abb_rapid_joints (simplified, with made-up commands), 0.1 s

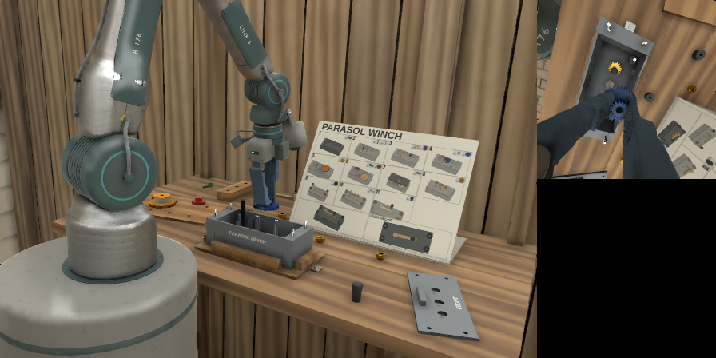R joints 4 8 135 6 31 64, 412 -13 129, 11 4 -99, 94 31 12, 21. Torso joints 169. Base. Camera -350 -740 465, 70 67 -27, 70 -72 4
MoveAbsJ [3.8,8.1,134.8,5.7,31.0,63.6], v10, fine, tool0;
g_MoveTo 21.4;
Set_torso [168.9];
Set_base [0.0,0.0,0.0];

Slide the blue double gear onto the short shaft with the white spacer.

MoveAbsJ [8.3,7.1,135.9,5.1,31.4,61.0], v300, fine, tool0;
g_MoveTo 16.6;
Set_base [0.1,0.0,0.0];
